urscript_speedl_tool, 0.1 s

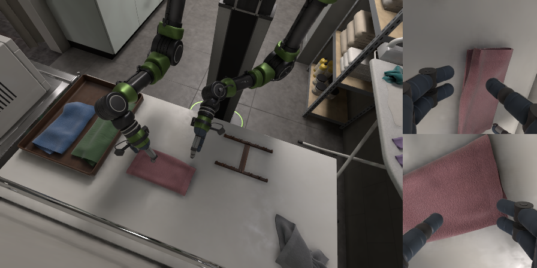R -151 709 296, 7 99 -7, -79 10 60, 62, tips 0 -40 145, 12 39 146, -12 39 146. L 38 701 312, -18 83 -53, -27 -56 -78, 37, tips 0 28 145, 12 -26 146, -12 -26 146. Base. Camera 1628, 8 87 48, 100 -9 0

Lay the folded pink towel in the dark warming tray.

speedl(in_tool([0.033, -0.026, 0.051, -0.24, -0.02, -0.56]), a=5) # right
rq_move(128) # right
set_thumb([0.000, 0.000, 0.000]) # right
set_index([0.000, 0.000, 0.000]) # right
set_middle([0.000, 0.000, 0.000]) # right
speedl(in_tool([0.000, 0.000, 0.000, 0.00, 0.00, 0.00]), a=5) # left
rq_move(181) # left
set_thumb([0.000, 0.000, 0.000]) # left
set_index([0.000, 0.000, 0.000]) # left
set_middle([0.000, 0.000, 0.000]) # left
set_base([0.000, 0.000, 0.00])
